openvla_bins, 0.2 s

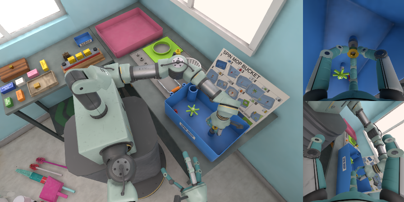R 118 239 656, -32 -76 56, 84 -51 -21, 142, tips 0 -82 147, 71 41 147, -71 41 147. L 342 141 904, 9 51 86, -1 86 -51, 24, tips 0 19 146, 18 -11 146, -18 -10 146. Base. Camera 984, -8 -51 -86

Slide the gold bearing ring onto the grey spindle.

128 128 128 128 128 128 255 128 128 128 128 128 128 128 128 128 128 129 128 128 128 128 17 128 128 128 128 128 128 128 128 128 128 128 128
